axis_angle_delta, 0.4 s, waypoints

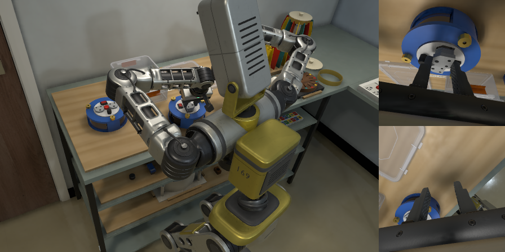R 370 -310 985, 0 0 -100, -80 -60 0, 42. L 352 -107 923, 43 -18 -88, 40 92 0, 33. Base. Camera -357 618 1705, 52 -54 -66, -67 -74 7

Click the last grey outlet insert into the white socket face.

right position: 0.0 0.0 0.0
left position: 0.0 0.2 0.1; rotation: -0.12 0.00 -0.99 3.0; gripper: 2.3
base: 0.0 0.0 0.0
